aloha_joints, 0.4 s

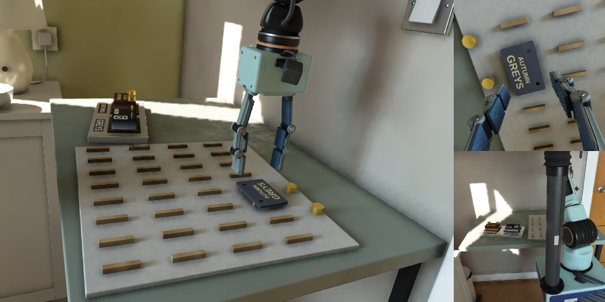R joints -14 37 -41 85 26 68 64, 561 -123 76, 0 2 -100, -100 9 0, 64. Torso joints 261. Base. Camera 195 -588 319, 50 78 -37, 86 -50 11
[-0.239, 0.652, -0.716, 1.479, 0.459, 1.188, 1.113, 0.46, 0.261, 0.000, 0.000, 0.000]

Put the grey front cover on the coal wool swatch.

[-0.200, 0.689, -0.702, 1.466, 0.472, 1.162, 1.078, 0.46, 0.262, 0.000, 0.000, 0.000]
